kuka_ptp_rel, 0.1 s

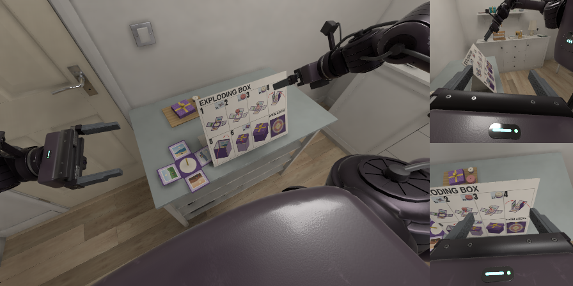R joints 70 121 -59 125 -52 7 -74, 423 -483 322, 68 0 -73, 0 -100 0, 110. L joints 27 60 -22 117 -52 49 -134, 395 74 343, -16 -98 -7, -98 17 -14, 110. Torso joints 739. Base. Camera 117 -36 640, 51 -26 -82, -46 -89 0

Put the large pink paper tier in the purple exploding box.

R: PTP_REL {A1 -0.03, A2 -0.04, A3 -0.01, A4 -0.06, A5 0.01, A6 -0.01, A7 -0.02}
L: PTP_REL {A1 0.07, A2 -0.04, A3 -0.06, A4 -0.04, A5 -0.03, A6 -0.03, A7 -0.01}
SET_base({forward -3.1, left 20.5, turn_left -3.34})
